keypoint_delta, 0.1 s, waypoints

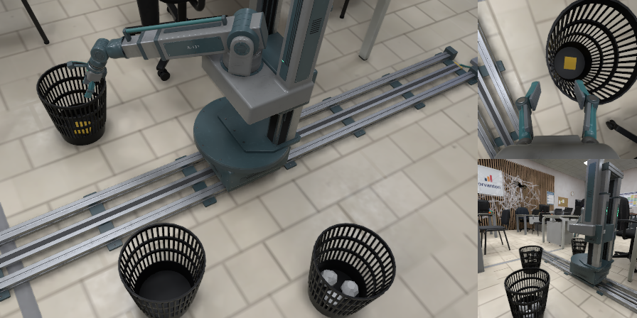R -511 1392 1440, -40 92 2, -27 -14 95, 61. Base. Camera 1772, 7 78 62, 100 -9 0

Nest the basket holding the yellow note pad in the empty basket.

R449504482501500497495500495 B500500500
